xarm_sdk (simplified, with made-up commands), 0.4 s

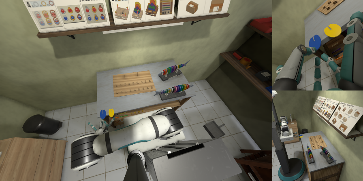R 260 430 8, 94 -4 -34, -34 2 -94, 22, tips 0 -19 147, 111 -36 131, 11 15 146, -11 16 147, -112 -36 130. Base. Head -14 59. Camera 5 174 896, 50 -13 -86, -24 -97 0
arm.set_servo_cartesian([259.7, 429.9, 8.3, -109.7, 0.2, -92.5])
arm.set_gripper_position(120)
arm.move_thumb(0.0, -19.0, 146.5)
arm.move_index(111.3, -36.1, 130.7)
arm.move_middle(11.5, 15.4, 146.3)
arm.move_ring(-11.2, 15.5, 146.7)
arm.move_little(-112.1, -36.2, 130.0)
base.move(0.0, 0.0, 0.0)
head.move(-13.9, 59.2)

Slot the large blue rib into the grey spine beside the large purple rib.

arm.set_servo_cartesian([279.2, 429.2, 3.6, -109.7, 0.2, -92.5])
arm.set_gripper_position(121)
arm.move_thumb(0.0, -18.6, 146.9)
arm.move_index(113.1, -36.4, 129.7)
arm.move_middle(11.4, 15.9, 146.3)
arm.move_ring(-11.5, 16.0, 147.0)
arm.move_little(-113.6, -36.7, 129.2)
